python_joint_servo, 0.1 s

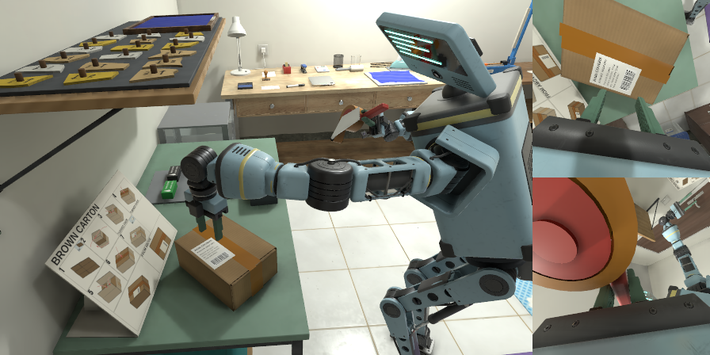R joints 56 66 -56 118 35 49 -23, 435 -180 284, 28 78 56, -40 62 -67, 22. L joints 134 63 -113 52 -80 91 -104, 521 633 203, 0 0 -100, -100 2 0, 52. Torso joints 423. Base. Camera -50 1114 802, 53 -68 -51, -80 -59 -4
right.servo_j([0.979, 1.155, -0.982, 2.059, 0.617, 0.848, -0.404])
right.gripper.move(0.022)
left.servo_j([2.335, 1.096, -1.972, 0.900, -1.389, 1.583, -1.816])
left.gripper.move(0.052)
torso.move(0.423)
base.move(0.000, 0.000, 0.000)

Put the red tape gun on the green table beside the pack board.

right.servo_j([0.983, 1.153, -0.983, 2.054, 0.611, 0.850, -0.402])
right.gripper.move(0.000)
left.servo_j([2.332, 1.092, -1.972, 0.895, -1.388, 1.583, -1.817])
base.move(0.029, -0.021, 0.083)
